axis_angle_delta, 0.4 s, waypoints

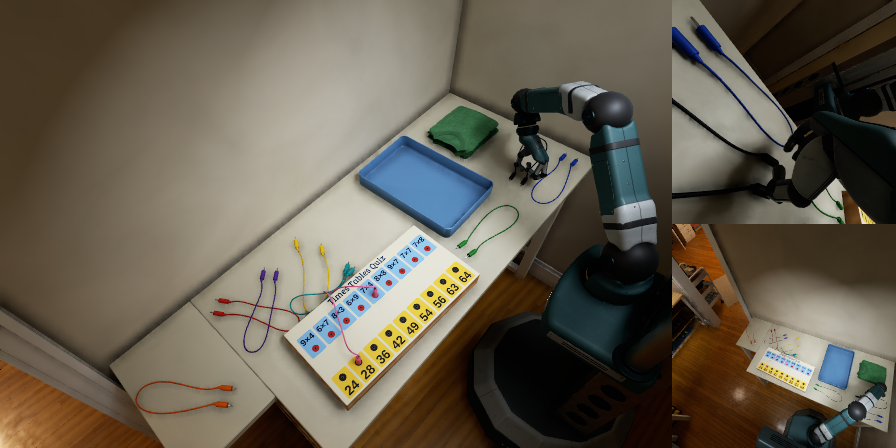R 407 -263 29, 8 30 -95, -97 26 0, 13, tips 17 27 106, 18 67 107, 6 44 74. Base. Camera 155 825 1098, 45 -41 -79, -75 -66 -8

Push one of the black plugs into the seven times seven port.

position: -0.1 -0.1 -2.9; gripper: 0.9; thumb: 0.0 0.5 0.0; index: 0.0 -0.5 0.0; middle: 0.0 0.0 0.0
